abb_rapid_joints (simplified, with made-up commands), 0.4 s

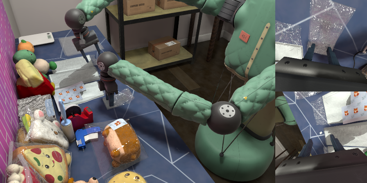R joints 113 38 -120 77 -60 92 -55, 878 -308 895, -27 2 -96, 96 -5 -27, 60. L joints 76 11 -72 76 -110 99 -122, 879 -107 764, 4 0 -100, 6 100 0, 40. Torso joints 475. Camera 1140 713 1488, -35 -70 -62, -90 45 0
T_ROB_R: MoveAbsJ [112.9,37.9,-119.5,77.4,-60.1,92.3,-54.7], v10, fine, tool0;
T_ROB_R: g_MoveTo 59.6;
T_ROB_L: MoveAbsJ [75.7,11.1,-72.5,76.3,-109.7,99.0,-122.2], v10, fine, tool0;
T_ROB_L: g_MoveTo 40.0;
Set_torso [474.6];

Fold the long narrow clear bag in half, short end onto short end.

T_ROB_R: MoveAbsJ [112.9,37.8,-119.5,77.4,-60.1,92.4,-54.7], v10, fine, tool0;
T_ROB_L: MoveAbsJ [76.2,11.1,-72.3,76.5,-109.3,99.5,-122.0], v10, fine, tool0;
